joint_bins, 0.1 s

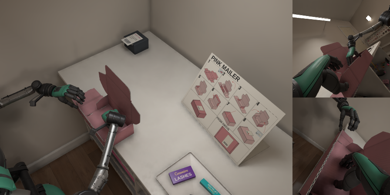R joints 65 29 -54 84 79 -70 -46, 568 -43 818, 12 0 -99, 11 99 1, 50, tips 15 14 125, 21 79 126, 4 80 125, -13 80 122, -27 82 110. L joints 5 38 -2 112 114 -42 -72, 500 145 869, 45 -65 -62, -36 51 -79, 52, tips 15 -14 124, 21 -80 125, 4 -80 125, -12 -81 121, -27 -83 109. Torso joints 190. Base. Camera 288 -713 1820, 39 54 -75, 79 -61 -2

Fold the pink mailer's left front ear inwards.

128 128 128 128 128 128 128 139 128 128 128 128 128 128 128 128 128 128 128 128 128 128 128 147 125 118 111 131 113 125 137 128 128 128 128 128 128 128 128 128 128 128 128 128 128 128 128 128 128 128
